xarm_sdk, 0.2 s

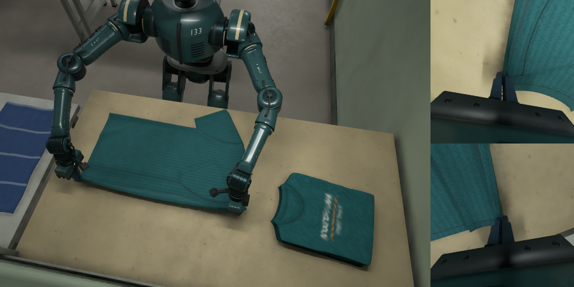R 655 -322 840, 21 0 -98, 98 -1 21, 4. L 658 321 840, 22 0 -98, -98 2 -22, 4. Base. Camera 966 306 1934, -47 -9 -88, -20 98 1
right.set_servo_cartesian([655.4, -321.7, 839.5, 168.1, -0.1, 89.4])
right.set_gripper_position(27)
left.set_servo_cartesian([658.3, 321.0, 839.7, -167.2, 0.5, -90.8])
left.set_gripper_position(33)
base.move(0.0, 0.0, 0.0)

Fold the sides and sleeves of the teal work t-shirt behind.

right.set_servo_cartesian([657.5, -321.9, 838.1, 168.1, 0.0, 89.4])
right.set_gripper_position(0)
left.set_servo_cartesian([659.9, 321.4, 839.0, -167.0, 0.7, -90.8])
left.set_gripper_position(46)
base.move(0.1, 0.0, 0.0)
